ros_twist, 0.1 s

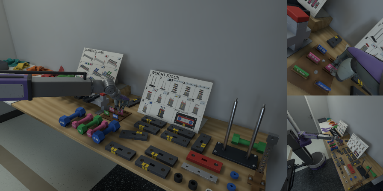R 743 -404 52, 0 0 -100, 100 -9 0, 0, tips 15 39 121, 23 55 121, 7 53 122, -9 29 66, -17 31 57. Base. Camera -129 -1003 630, 81 41 -41, 46 -89 2

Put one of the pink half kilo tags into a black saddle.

twist: {linear: {x: 0.003, y: 0.006, z: 0.056}, angular: {x: 0.00, y: 0.00, z: 0.00}}
gripper: {position: 0.000}
thumb: {thumb_x: 0.000, thumb_y: 0.000, thumb_z: 0.000}
index: {index_x: 0.000, index_y: 0.000, index_z: 0.000}
middle: {middle_x: 0.000, middle_y: 0.000, middle_z: 0.000}
ring: {ring_x: 0.000, ring_y: 0.000, ring_z: 0.000}
little: {little_x: 0.000, little_y: 0.000, little_z: 0.000}
cmd_vel: {linear: {x: 0.000, y: 0.000}, angular: {z: 0.00}}
